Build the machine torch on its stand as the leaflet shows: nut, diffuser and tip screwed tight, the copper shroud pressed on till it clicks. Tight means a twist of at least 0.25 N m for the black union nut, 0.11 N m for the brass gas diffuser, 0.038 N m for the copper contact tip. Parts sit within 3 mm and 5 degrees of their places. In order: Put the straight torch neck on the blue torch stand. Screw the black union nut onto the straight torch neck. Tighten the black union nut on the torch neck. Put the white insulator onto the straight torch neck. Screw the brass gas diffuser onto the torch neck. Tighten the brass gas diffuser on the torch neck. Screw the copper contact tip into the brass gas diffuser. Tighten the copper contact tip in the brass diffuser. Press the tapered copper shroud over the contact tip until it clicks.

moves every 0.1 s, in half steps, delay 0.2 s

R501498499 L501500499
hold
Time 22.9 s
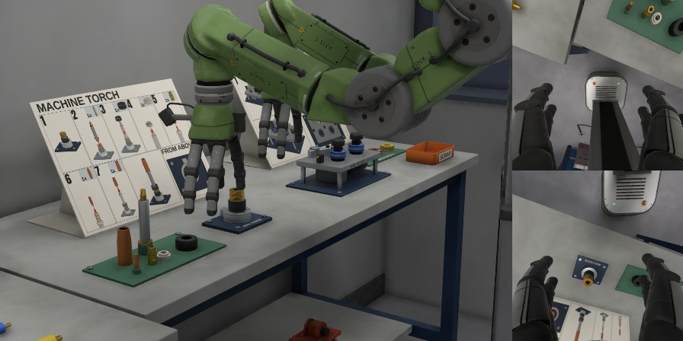C514 R512594669500600500473500404126t518426647i518574647m482574647r482426647e574558632 L484594579500600500527500596126t518574647i518426647m482426647r482574647e546550537

Re499510501 Le500498500
L501498499
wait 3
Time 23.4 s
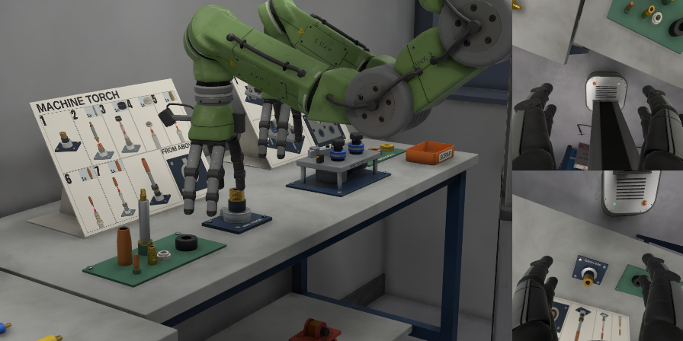C514 R512594669500600500473500404126t518426647i518574647m482574647r482426647e573559632 L484594579500600500527500596126t518574647i518426647m482426647r482574647e546550537

B500503501
B498512502
B496525505
B494538507
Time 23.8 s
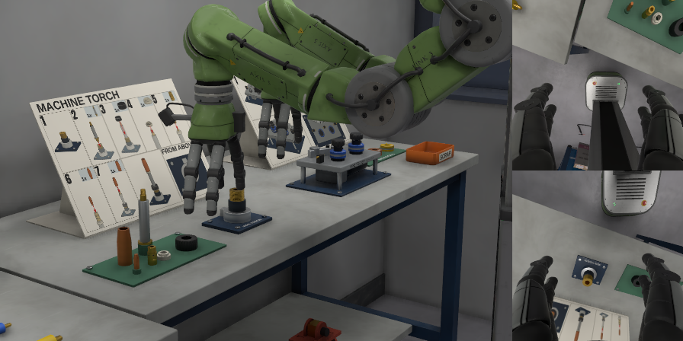C514 R512594669500600500473500404126t518426647i518574647m482574647r482426647e573559632 L484594578500600500527500596126t518574647i518426647m482426647r482574647e546549537

B492548510
B491555511
B490558512
B491558512
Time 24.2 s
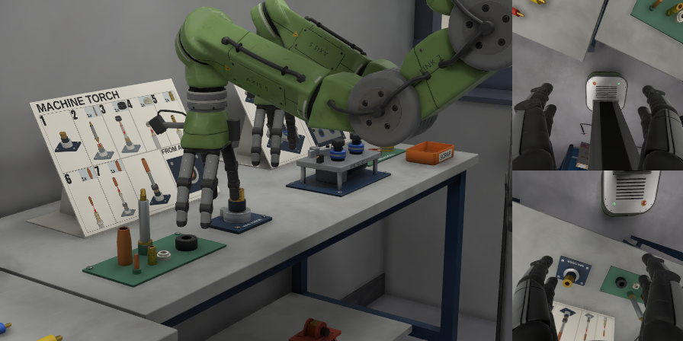C514 R508594651500600500475500403126t518426647i518574647m482574647r482426647e571559617 L482594559500600500525500597126t518574647i518426647m482426647r482574647e545549522

B491554511
B493547509
R503502506 B494537507
B496524505
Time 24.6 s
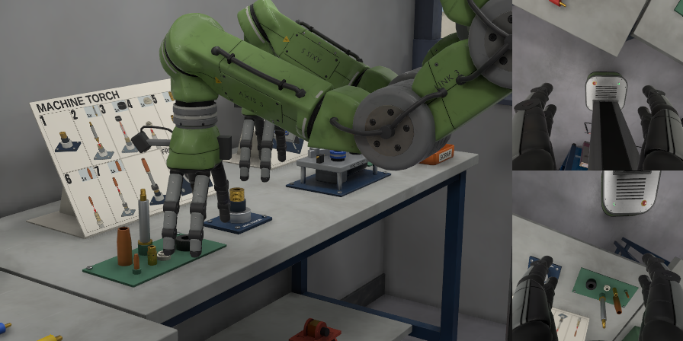C514 R503594623500600500479500402126t518426647i518574647m482574647r482426647e566559593 L480594531500600500522500598126t518574647i518426647m482426647r482574647e544549497

B498511503
hold
hold
hold
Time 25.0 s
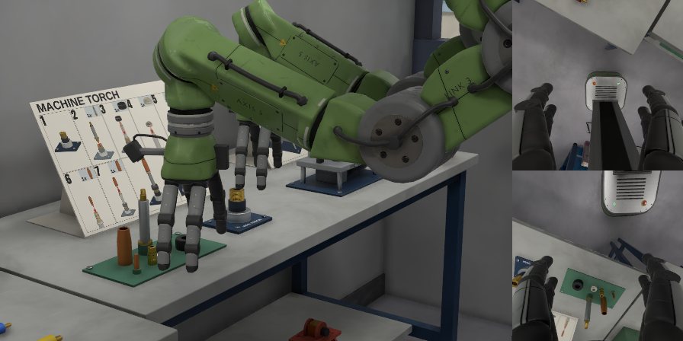C514 R501594613500600501480501402126t518426647i518574647m482574647r482426647e565559581 L479594521500600501520499598126t518574647i518426647m482426647r482574647e544549485

hold
hold
hold
hold
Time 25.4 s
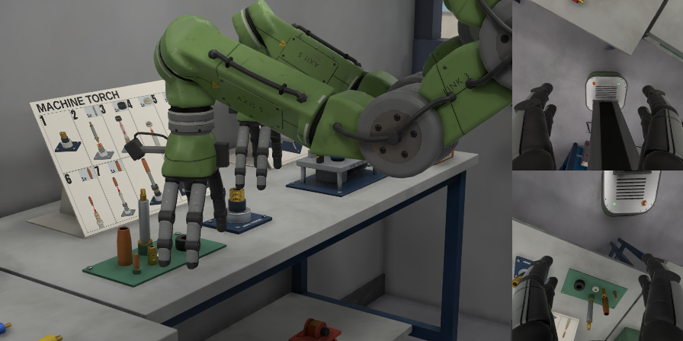C514 R501595615500600500480500402126t518426647i518574647m482574647r482426647e565559582 L479594523500600500520500598126t518574647i518426647m482426647r482574647e544549485

hold
hold
R491494505t500502500i500498500m500498500r500502500
R477490510t500508500i500492500m500492500r500508500e477486513
